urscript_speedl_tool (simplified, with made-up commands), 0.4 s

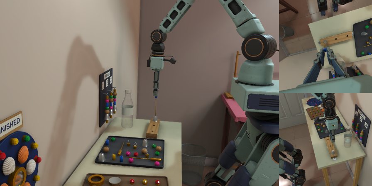R 95 319 1342, 0 100 0, -15 0 -99, 11. Base. Camera 499, 1 24 97, 100 -4 0

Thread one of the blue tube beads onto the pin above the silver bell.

speedl(in_tool([0.004, 0.000, 0.037, 0.00, 0.00, 0.00]), a=5)
rq_move(255)
set_base([0.000, 0.000, 0.000])
